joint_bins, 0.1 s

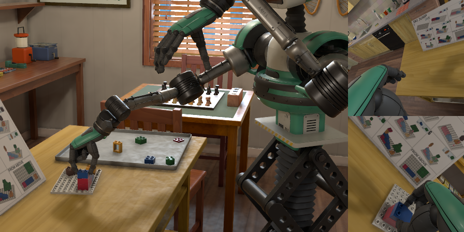R joints 61 9 -59 57 19 -71 60, 655 -77 64, 0 -1 -100, 96 -29 1, 15, tips 16 25 124, 15 65 125, 6 45 62, -10 43 56, -22 42 51. L joints 85 62 -40 109 75 -104 36, 457 291 441, 0 0 -100, -100 0 0, 96, tips 15 12 123, 21 -106 124, 4 -106 125, -13 -107 122, -28 -104 102. Torso joints 328. Base. Camera 806 1404 637, -27 -93 -26, -96 28 2

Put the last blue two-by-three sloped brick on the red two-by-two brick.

128 127 128 126 128 129 128 0 128 128 128 128 128 128 128 128 128 128 128 128 128 128 128 128 128 128 128 128 128 128 255 128 128 128 128 128 128 128 128 128 128 128 128 128 128 128 128 128 128 128
